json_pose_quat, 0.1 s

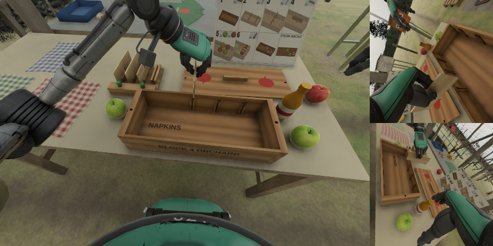R 378 -385 255, 1 0 -100, 75 66 1, 96, tips 15 -12 123, 21 106 124, 4 106 125, -13 107 122, -28 104 102. L 510 -7 175, 37 -2 -93, 6 100 0, 0, tips 15 -40 124, 23 -54 125, 4 -54 125, -10 -43 56, -22 -42 50. Base. Head 3 49. Camera 135 4 452, 55 3 -83, 5 -100 -1
{"right": {"position": [0.378, -0.385, 0.255], "rotation": [0.004, 0.412, 0.911, 0.002], "gripper": 0.096, "thumb": [0.015, -0.012, 0.123], "index": [0.021, 0.106, 0.124], "middle": [0.004, 0.106, 0.125], "ring": [-0.013, 0.107, 0.122], "little": [-0.028, 0.104, 0.102]}, "left": {"position": [0.510, -0.007, 0.175], "rotation": [0.187, 0.031, 0.982, -0.004], "gripper": 0.000, "thumb": [0.015, -0.040, 0.124], "index": [0.023, -0.054, 0.125], "middle": [0.004, -0.054, 0.125], "ring": [-0.010, -0.043, 0.056], "little": [-0.022, -0.042, 0.050]}, "base": [0.000, 0.000, 0.000], "head": [0.051, 0.849]}

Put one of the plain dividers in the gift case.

{"left": {"position": [0.479, -0.045, 0.175], "rotation": [0.186, 0.032, 0.982, -0.005], "thumb": [0.019, -0.065, 0.113], "index": [0.021, -0.042, 0.120], "middle": [0.005, -0.041, 0.118], "ring": [-0.010, -0.044, 0.055], "little": [-0.021, -0.042, 0.050]}}
